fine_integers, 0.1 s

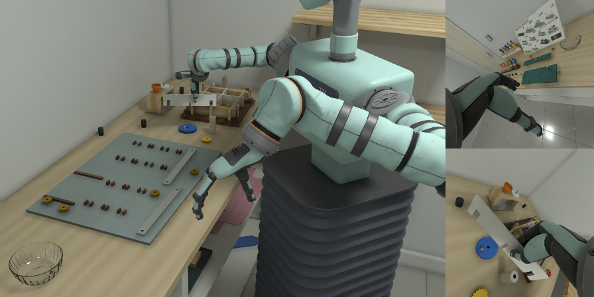R 168 -619 144, 1 0 -100, -30 -95 -1, 0, tips 13 32 104, 18 45 105, 3 44 106. L 484 315 361, 0 0 -100, -100 0 0, 81, tips 13 10 103, 18 -89 104, 3 -90 105. Base. Camera 773 913 828, -37 -79 -48, -91 42 2
16770,-61858,14371,-30990,4824,-79,0,1330,3201,10435,1844,4480,10505,344,4385,10587,48410,31501,36098,22211,-22192,0,8060,1269,1030,10332,1783,-8901,10427,343,-8950,10525,0,0,0

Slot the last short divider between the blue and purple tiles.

12485,-65090,14272,-30737,6579,30,0,1402,4809,9757,1656,3547,10067,443,3585,10187,48403,31503,36131,22213,-22186,-3,8060,1269,1029,10332,1783,-8901,10427,343,-8950,10525,1,1,-1
